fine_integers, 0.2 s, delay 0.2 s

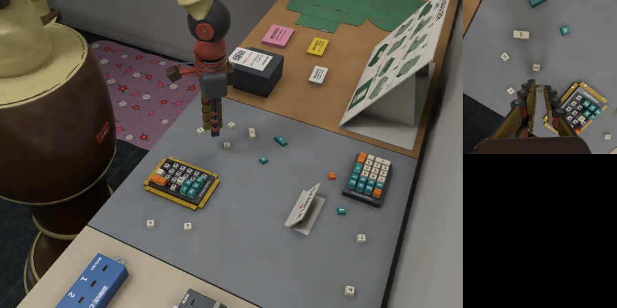R 474 59 89, 0 1 -100, 47 -88 -1, 14. Base. Camera 708 -622 779, -18 65 -74, 96 27 0
47387,5889,8892,-30402,-7600,-42,1441,0,0,0

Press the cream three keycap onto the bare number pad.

41389,-4229,7887,-26027,-17520,67,1007,-12,-16,0
